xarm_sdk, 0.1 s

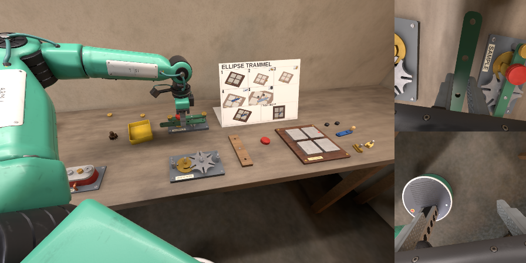R 340 -449 1261, 0 0 -100, 0 -100 0, 110. L 551 287 960, -1 1 -100, 84 54 0, 21. Base. Head 24 41. Camera 130 34 1334, 68 31 -66, 41 -91 0
right.set_servo_cartesian([340.3, -449.0, 1261.2, -179.9, 0.1, 0.0])
right.set_gripper_position(850)
left.set_servo_cartesian([550.6, 287.2, 959.6, 180.0, -0.6, 122.9])
left.set_gripper_position(163)
base.move(0.0, 0.0, 0.0)
head.move(24.1, 41.3)

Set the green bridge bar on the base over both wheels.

right.set_servo_cartesian([340.2, -448.7, 1261.3, -179.9, 0.0, 0.0])
left.set_servo_cartesian([508.8, 245.0, 960.1, 180.2, -0.3, 123.2])
left.set_gripper_position(1)
head.move(24.0, 41.3)
